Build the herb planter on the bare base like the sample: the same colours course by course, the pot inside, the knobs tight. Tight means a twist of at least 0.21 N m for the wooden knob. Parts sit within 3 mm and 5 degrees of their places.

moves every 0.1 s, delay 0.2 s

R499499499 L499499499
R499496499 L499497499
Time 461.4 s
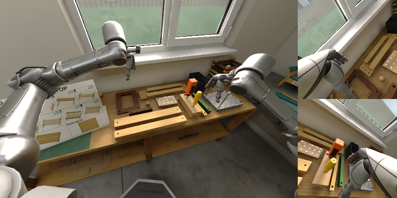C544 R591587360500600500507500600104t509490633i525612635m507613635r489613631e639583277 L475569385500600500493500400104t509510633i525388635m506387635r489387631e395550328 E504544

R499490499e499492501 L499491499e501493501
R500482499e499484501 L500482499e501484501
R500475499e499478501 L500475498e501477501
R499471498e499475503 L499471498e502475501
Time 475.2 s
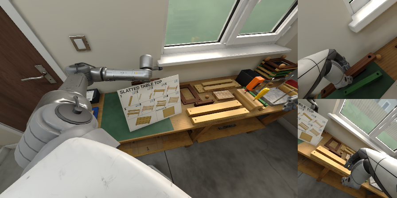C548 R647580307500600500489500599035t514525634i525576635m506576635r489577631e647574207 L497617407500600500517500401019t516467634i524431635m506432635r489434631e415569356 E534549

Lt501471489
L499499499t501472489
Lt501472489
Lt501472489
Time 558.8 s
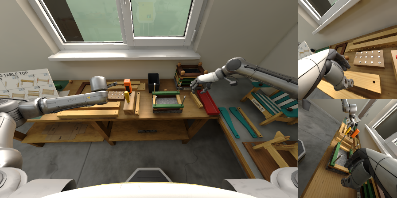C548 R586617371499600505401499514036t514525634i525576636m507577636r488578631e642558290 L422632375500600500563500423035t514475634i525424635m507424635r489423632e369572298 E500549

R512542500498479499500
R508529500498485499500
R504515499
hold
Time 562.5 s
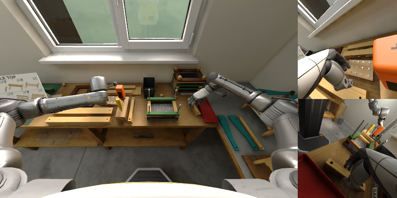C548 R592653372500600499403500476029t515528634i525572636m507573636r488574631e629576300 L422632375500600500564500423035t514475634i525424635m507424635r489423632e369571298 E500549

Rt500505498i499495499m500498499r500496500
Rt501517494i498489496m500495497r500494500
R500497499t503528489i498485494m500493496
R499487499t503530489i498485494r500496499
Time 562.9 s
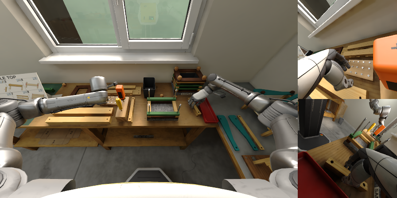C548 R592654372500600500403500476020t515531634i525567636m507567635r488566631e629578301 L422632375500600500564500423035t514475634i525424635m507424635r489423632e369572298 E500549

R498474499t503531488i498483494m499492497r500494498
R493459498501501500500t503531488e510479498
R486450496500502500500t503531487e511475498
R481445495500503500500t503530488e510475498
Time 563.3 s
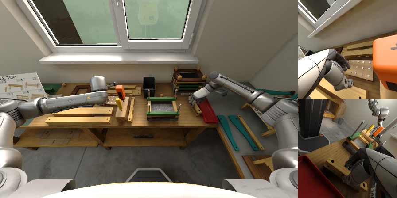C548 R591645372500600500403500477019t516533634i525567635m506567635r488566632e631573299 L422632375500600500563500423035t514475634i525424635m507424635r489423632e369571298 E500549

R479446495t503529489m500493497e507477499
R479446495500502501500t502528489i498484494e505477501
R477448495500503501500t502527490e503478503
R472451494499504500500t502526491i498485495m500494498
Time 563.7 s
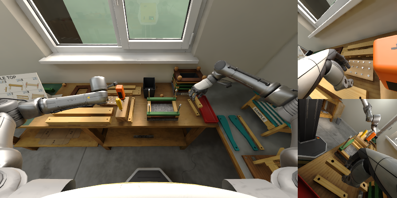C548 R584626371501600501402501479019t516533634i525567635m506567635r488566632e635565298 L422632375500600500564500423035t514475634i525424635m507424635r489423632e369572298 E500549

R466456492499504500500t502525491
R457472490500505501500t502525491
R451489489500506501500t502524491i498486495
R449502489500506501500t501524492
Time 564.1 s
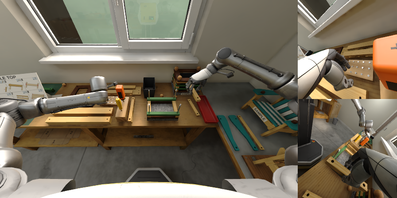C548 R572608369501600500401501485019t516533634i526567635m507567635r488566632e637556299 L422632375500600500564500423035t514475634i525424635m507424635r489423632e369572298 E500549

R451506490500505501500t501524492e488508513
R461507491500504501500t501525491e490505511
R474505493500503500500t501525491e491507509
R487503496t501525491e495505505
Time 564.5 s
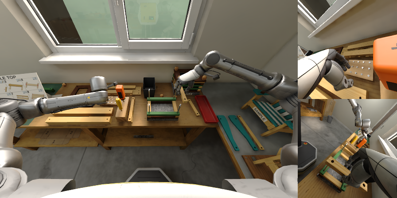C548 R552608364500600500400500493019t516532634i525567635m507567635r488566632e633558302 L422632375500600500564500423035t514475634i525424635m507424635r489423632e369572298 E500549

Rt502526491i497485495r501494497
R500500499501500501500t502526491
Rt502526490
Rt501526491r500495498
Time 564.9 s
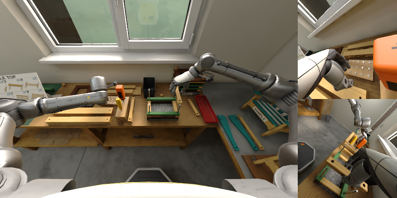C548 R547609364500600500400500495019t516532634i524567635m506567635r489565631e632558304 L422632375500600500564500423035t514475634i525424635m507424635r489423632e369571298 E500549

R501499499t501526491r500496498
R506502499500499500500t501526490
R511506499500498500500t501526491
R510508499t501526491r500496499
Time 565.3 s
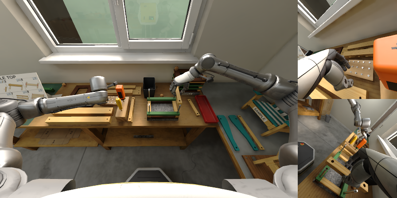C548 R548610364500600500400500494019t516532634i524567635m506567635r489566631e632559304 L422632375500600500564500423035t514475634i525424635m507424635r489423632e369571298 E500549

R506509499t501526491
R502508499t501526491
R500508499t501526491
Rt501526491i499485495
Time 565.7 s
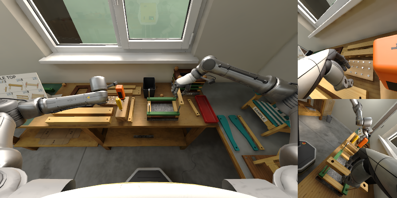C548 R551613364500600500400500493019t516532634i524567636m506567635r489566631e633560303 L422632375500600500564500423035t514475634i525424635m507424635r489423632e369571298 E500549

Rt501525491r500495498
Rt500525491
Rt500525491m500495498
R500499499500500499500t500525491
R498501499500500496500t500525491i498486495r500496498
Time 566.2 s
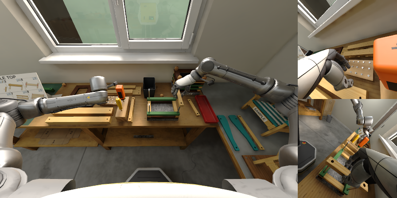C548 R551615364500600500400500493019t516532634i525567636m506567635r489566631e633561303 L422632375500600500564500423035t514475634i525424635m507424635r489423632e369571298 E500549

R497504499500500493500t500525491
R497506499500500494500t500525491
R499506498t500525491
R499505496t500526491i499485495r500497499
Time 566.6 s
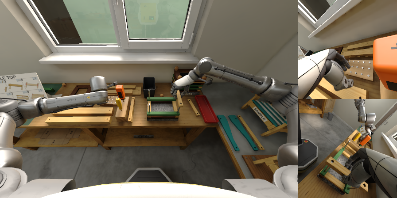C548 R550616364506600500400506493019t516532634i525567635m507567635r489566631e631561304 L422632375500600500564500423035t514475634i525424635m507424635r489423632e369571298 E500549

R500506495500500501500t500527490
R501519497500500503500t500527490
R502535498500500505500t500527490
R502546498500500505500t500526491
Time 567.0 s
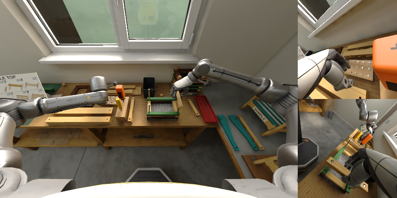C548 R550618363507600500400507493019t516532634i525567635m507567635r488566630e631561304 L422632375500600500564500423035t514475634i525424635m507424635r489423632e369571298 E500549

R501546500500500504500t500524491i498487495m500494498r500499500
R499530500500500502500t500511496i499494498
R499515499t499508497i498495498m500497500
Rt498501500i499500500m500503501r500503501
